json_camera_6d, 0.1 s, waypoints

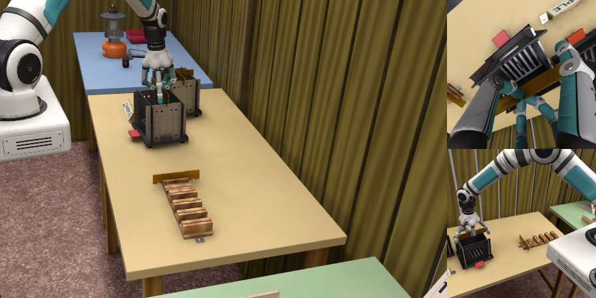R -221 -207 1723, 1 87 50, 90 -23 37, 1, tips 0 -7 131, 89 -29 145, 5 8 134, -6 8 134, -89 -29 145. Base. Camera 1637, 7 -88 -47
{"arm": {"position": [-0.221, -0.207, 1.723], "rotation": [-0.432, -0.446, 0.784, 0.902, -0.226, 0.369], "gripper": 0.001, "thumb": [0.000, -0.007, 0.131], "index": [0.089, -0.029, 0.145], "middle": [0.005, 0.008, 0.134], "ring": [-0.006, 0.008, 0.134], "little": [-0.089, -0.029, 0.145]}, "base": [0.000, 0.000, 0.000]}

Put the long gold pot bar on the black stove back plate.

{"arm": {"position": [-0.220, -0.205, 1.724], "rotation": [-0.421, -0.448, 0.788, 0.907, -0.222, 0.358], "gripper": 0.006, "thumb": [0.000, 0.009, 0.115], "index": [0.089, -0.029, 0.146], "middle": [-0.005, -0.011, 0.115], "ring": [0.006, -0.009, 0.114], "little": [-0.089, -0.029, 0.145]}, "base": [0.000, 0.001, 0.000]}
